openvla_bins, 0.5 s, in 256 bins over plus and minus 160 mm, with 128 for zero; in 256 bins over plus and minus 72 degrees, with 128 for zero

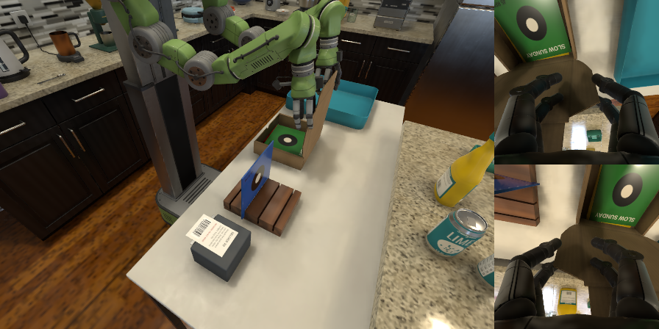R 187 -142 731, 21 75 62, 30 -66 69, 44, tips 18 -30 146, 18 30 146, -18 30 147, -18 -30 146. L 312 -294 894, 17 81 56, 66 -51 54, 44, tips 18 30 146, 18 -30 146, -18 -30 146, -18 30 147. Base. Camera 1443, 2 -72 -69

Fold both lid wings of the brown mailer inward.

125 117 139 127 151 150 88 128 128 128 128 128 128 128 128 128 128 128 128 113 131 124 128 107 108 89 128 128 128 128 128 128 128 128 128 128 128 128 128 128 128
